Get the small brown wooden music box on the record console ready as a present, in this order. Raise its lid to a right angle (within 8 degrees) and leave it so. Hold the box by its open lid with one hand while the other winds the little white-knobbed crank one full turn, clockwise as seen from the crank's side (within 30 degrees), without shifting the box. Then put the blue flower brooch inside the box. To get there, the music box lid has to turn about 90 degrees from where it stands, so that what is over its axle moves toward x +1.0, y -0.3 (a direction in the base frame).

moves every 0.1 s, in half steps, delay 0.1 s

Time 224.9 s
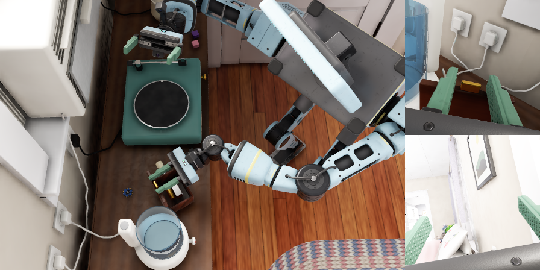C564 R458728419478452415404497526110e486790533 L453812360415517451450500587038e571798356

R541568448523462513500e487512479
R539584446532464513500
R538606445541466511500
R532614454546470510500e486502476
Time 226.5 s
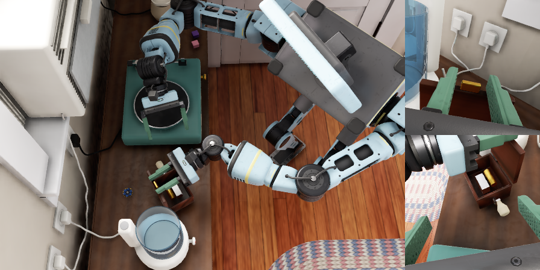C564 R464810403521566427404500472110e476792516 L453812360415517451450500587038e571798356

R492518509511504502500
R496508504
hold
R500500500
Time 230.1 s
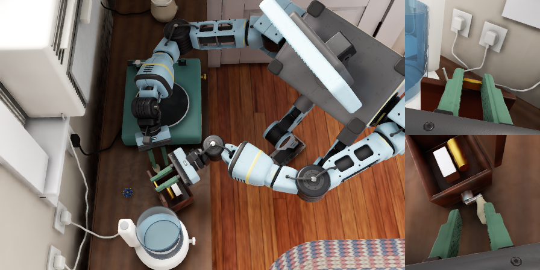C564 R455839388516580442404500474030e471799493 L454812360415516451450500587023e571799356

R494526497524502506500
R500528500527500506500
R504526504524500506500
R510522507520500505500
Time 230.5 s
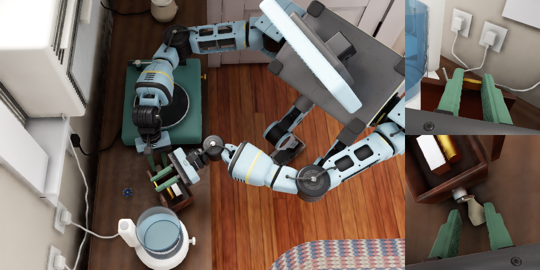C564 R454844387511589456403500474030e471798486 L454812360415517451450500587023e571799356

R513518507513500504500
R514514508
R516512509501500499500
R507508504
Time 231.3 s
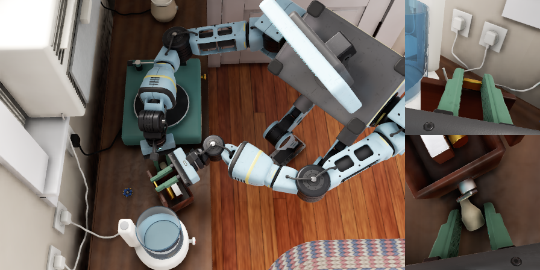C564 R457848389510593464403500474030e471798484 L454812360415516451450500587023e571799356

R499500499500498500497
R499500499500498500496
R499500499500500500500
R500500500500502500497
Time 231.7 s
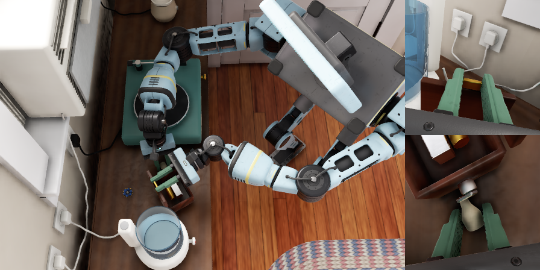C564 R457848389510593464404500474026e471798484 L454812360415516451450500587023e571799356

hold
hold
hold
hold
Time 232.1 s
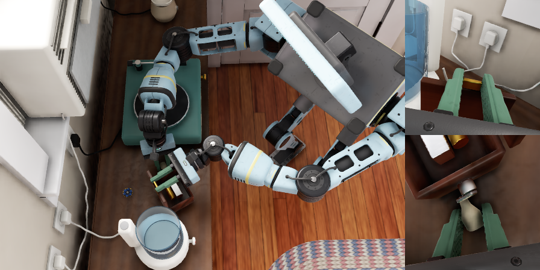C564 R457848389510593463403500474025e471798484 L454812360415516451450500587023e571799356

R500494500
R501486501
R501480501497500500500
R501476501493500499496
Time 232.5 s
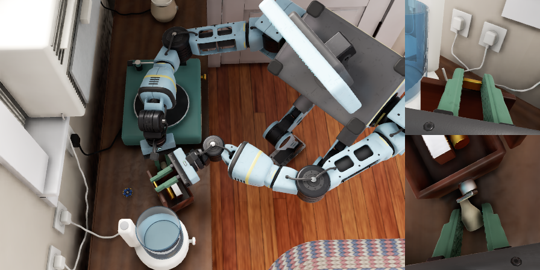C564 R458847389510593464403500474025e471798484 L454812359414516451450500587023e571799356

R500476500487500496509 L501510501
R499474499480500495500
R496474499477500495500
R497478497477500495500
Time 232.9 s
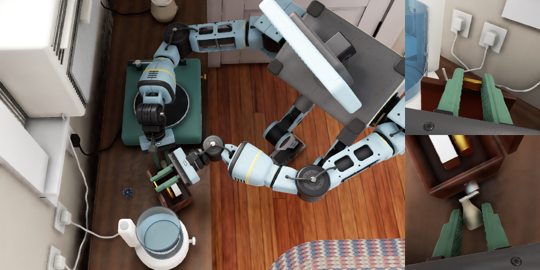C564 R458842389513588453403500474025e471798488 L454812360415516451450500587023e571799356

R496482496480500495500
R494486497484500496500
R496496499494500497497
R499502499499500499500
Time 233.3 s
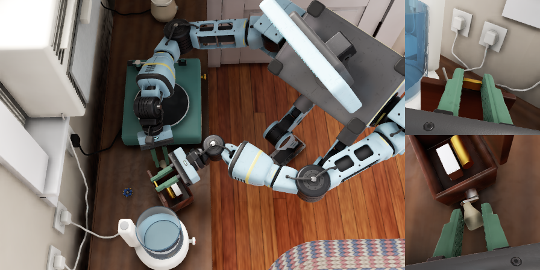C564 R457839389515580442404500474024e471799494 L454812360415517451450500587023e571799356

R499502499500502500497
hold
R497506500500500500497
hold
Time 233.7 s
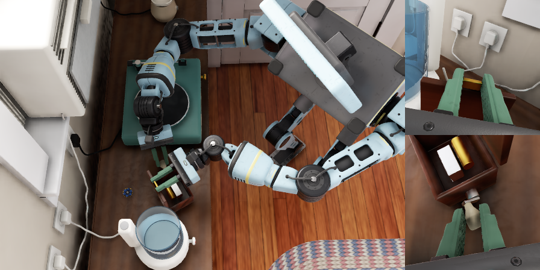C564 R457838389516580442403500474018e471799494 L454812360415516451450500587023e571799356

hold
R499502499500500500500 L499502499500500500500
hold
hold
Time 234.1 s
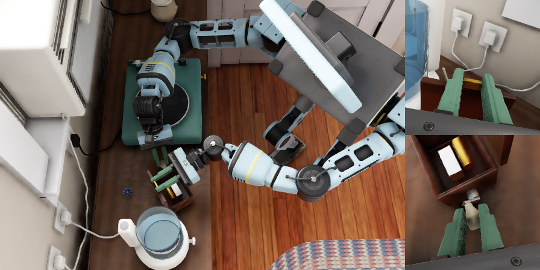C564 R457838389516580442404500474017e472800494 L454812360415516451450500587023e571799356

R499502499500500500497
R499502499500500500496
hold
R500506500500500500497
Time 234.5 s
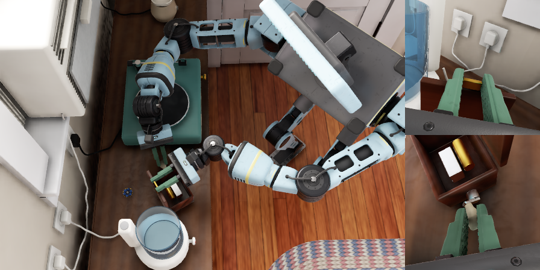C564 R457837388516579442404500474013e471799494 L454812360415516450450500586023e571799356

hold
hold
R500506500503500500497
hold
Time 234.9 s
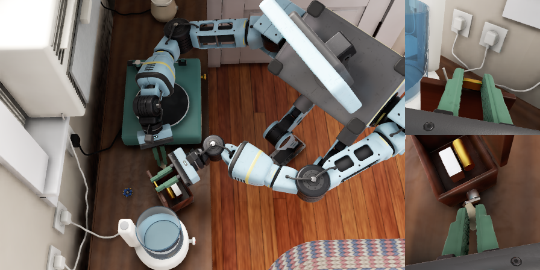C564 R457837389516579441404500473005e472799494 L454812360415516450450500586023e571799356

R499506499500500500497
R500500500
hold
hold
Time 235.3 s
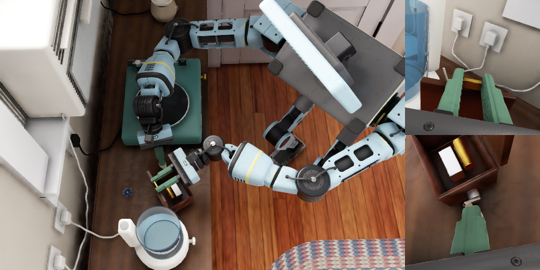C564 R457837389516580442404500473000e472799494 L454812360415516450450500586023e571799356

hold
R500502500500500500530 L499504501
R500504500503500500500 L499506501
R500512500509500503500
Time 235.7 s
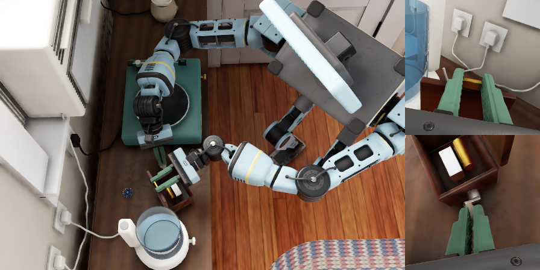C564 R457838389516580442404500473012e472799494 L454812360415516450450500586023e571799356

R499520499516500504500 L500508500
R497530500524500506500
R499534501529502508500
R499528501526502508500
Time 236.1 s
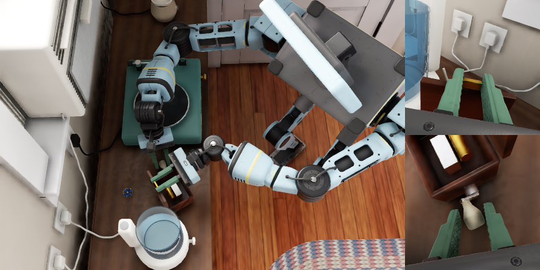C564 R457843389513588453404500474030e471799490 L454812360415516450450500586023e571799356

R499520501520500505500 L497510500
R499510501511500502500
hold
hold
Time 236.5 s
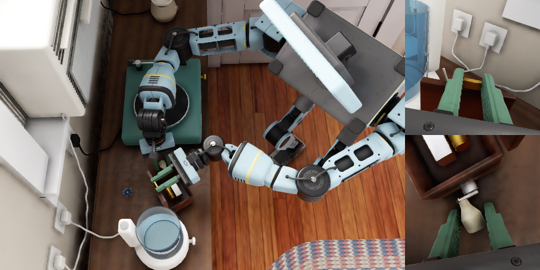C564 R457846389510593464403500474030e471798484 L454812360415516450450500586023e571799356

R500502500500500500497
R500502500500500500496
hold
R497502500500500500497
